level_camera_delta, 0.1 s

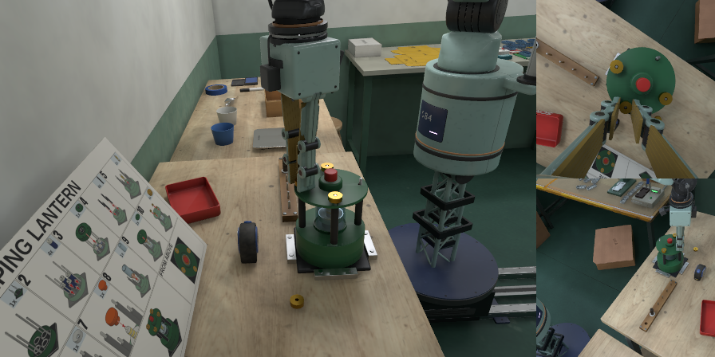R 40 345 617, 0 100 0, 41 0 -91, 23. Base. Camera 525, -3 49 87, 100 6 0

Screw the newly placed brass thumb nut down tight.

R500500500500517500477
